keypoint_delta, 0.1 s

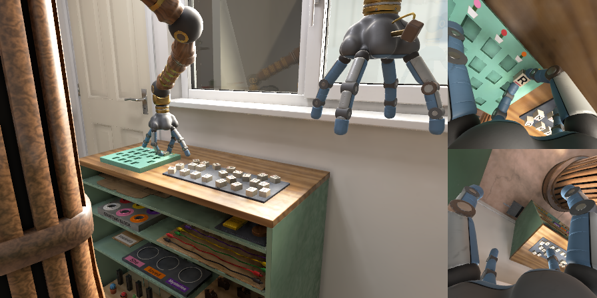R 274 99 577, 0 100 0, -69 0 73, 195, tips 0 -110 179, 109 0 179, 0 109 179, -109 0 179. L -273 377 1347, 0 100 0, 57 0 82, 28, tips 0 23 179, 136 0 165, 0 -25 179, -135 0 166. Base. Camera 419, 0 26 96, 100 1 0

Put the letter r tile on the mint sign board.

R500500500 L500501500498500497503500505t500501500i500500500r500500500 B500500500
